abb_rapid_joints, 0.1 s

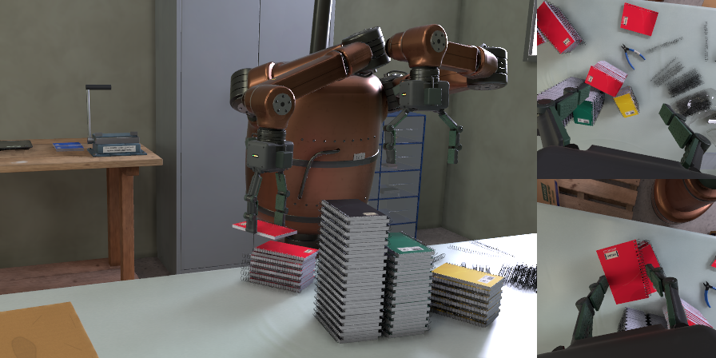R joints 131 -8 133 125 80 67 72, 522 -363 146, 2 -4 -100, -43 90 -5, 82. L joints 107 35 -69 90 97 -94 69, 640 -40 285, 14 -4 -99, 16 99 -1, 138. Torso joints 307. Camera 1805 -921 540, -90 39 -21, 39 92 3
T_ROB_R: MoveAbsJ [130.7,-8.5,133.0,125.3,79.9,66.9,72.0], vmax, fine, tool0;
T_ROB_R: g_MoveTo 81.5;
T_ROB_L: MoveAbsJ [106.8,34.8,-68.6,90.0,96.7,-93.8,69.4], vmax, fine, tool0;
T_ROB_L: g_MoveTo 138.0;
Set_torso [306.8];

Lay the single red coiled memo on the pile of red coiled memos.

T_ROB_R: MoveAbsJ [132.2,-12.8,136.3,125.9,82.0,66.7,67.1], vmax, fine, tool0;
T_ROB_R: g_MoveTo 70.8;
T_ROB_L: MoveAbsJ [106.7,34.9,-68.6,90.0,96.7,-93.7,69.4], vmax, fine, tool0;
